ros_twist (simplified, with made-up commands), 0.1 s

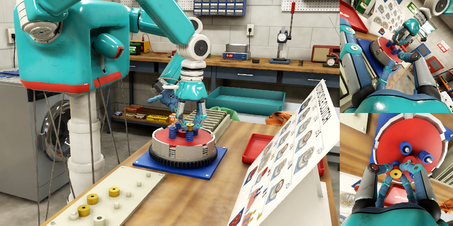R 477 -238 963, -1 0 -100, 45 90 0, 24, tips 0 -19 123, 18 0 124, 0 18 123, -19 0 123. L 388 -44 979, 52 -85 1, 0 2 100, 12, tips 0 13 123, 96 0 109, 0 -13 123, -93 0 111. Base. Camera 657 -1074 1242, -26 92 -28, 96 28 2

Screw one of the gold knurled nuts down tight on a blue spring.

right_twist: {linear: {x: 0.000, y: 0.000, z: 0.000}, angular: {x: 0.00, y: 0.00, z: 0.00}}
right_gripper: {position: 0.032}
right_thumb: {thumb_x: 0.000, thumb_y: -0.018, thumb_z: 0.000}
right_index: {index_x: 0.036, index_y: 0.000, index_z: -0.001}
right_middle: {middle_x: 0.000, middle_y: 0.015, middle_z: -0.001}
right_ring: {ring_x: -0.015, ring_y: 0.000, ring_z: 0.000}
left_twist: {linear: {x: 0.000, y: 0.000, z: 0.000}, angular: {x: 0.00, y: 0.00, z: 0.00}}
left_gripper: {position: 0.012}
left_thumb: {thumb_x: 0.000, thumb_y: 0.000, thumb_z: 0.000}
left_index: {index_x: 0.000, index_y: 0.000, index_z: 0.000}
left_middle: {middle_x: 0.000, middle_y: 0.000, middle_z: 0.000}
left_ring: {ring_x: 0.000, ring_y: 0.000, ring_z: 0.000}
cmd_vel: {linear: {x: 0.000, y: 0.000}, angular: {z: 0.00}}
